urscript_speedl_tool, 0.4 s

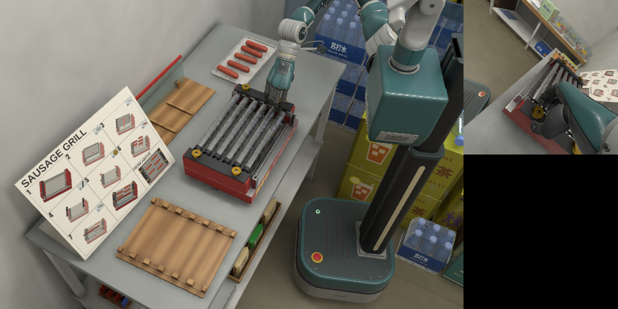R 176 1066 1056, 0 100 0, -33 0 -94, 37, tips 15 21 124, 21 73 126, 4 73 125, -12 73 121, -28 75 109. Base. Camera 1196, 1 79 61, 100 -1 0

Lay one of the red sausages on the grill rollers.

speedl(in_tool([-0.016, 0.014, -0.061, 0.01, -0.02, -0.22]), a=5)
rq_move(157)
set_thumb([0.000, 0.000, 0.000])
set_index([0.000, 0.000, 0.000])
set_middle([0.000, 0.000, 0.000])
set_ring([0.000, 0.000, 0.000])
set_little([0.000, 0.000, 0.000])
set_base([0.000, 0.000, 0.000])
